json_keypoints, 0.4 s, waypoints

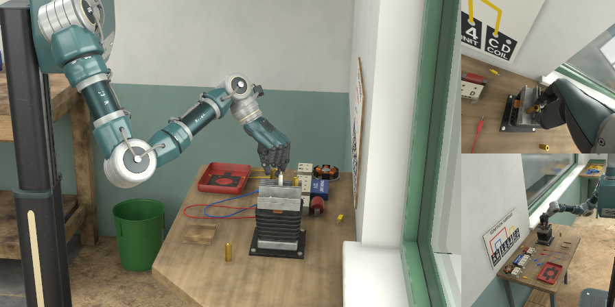R 522 -99 181, 0 1 -100, 90 -44 -1, 2, tips 14 35 124, 16 58 125, 7 45 63, -10 42 57, -22 41 52. Base. Camera 475 -1678 829, -3 93 -36, 100 4 0
{"arm": {"points": [521.8, -101.0, 301.0, 512.0, -94.7, 181.0, 531.6, -104.3, 180.9], "thumb": [14.0, 34.6, 123.7], "index": [15.9, 58.3, 124.6], "middle": [6.8, 44.5, 63.4], "ring": [-10.1, 41.6, 56.7], "little": [-21.6, 41.2, 51.7]}, "base": [0.0, 0.0, 0.000]}

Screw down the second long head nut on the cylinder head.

{"arm": {"points": [521.3, -98.7, 301.7, 515.9, -89.8, 181.7, 527.5, -106.1, 181.7], "thumb": [17.2, 49.4, 118.6], "index": [17.9, 44.3, 119.6], "middle": [6.8, 44.6, 63.0], "ring": [-9.5, 41.1, 56.8], "little": [-21.6, 42.2, 50.7]}}
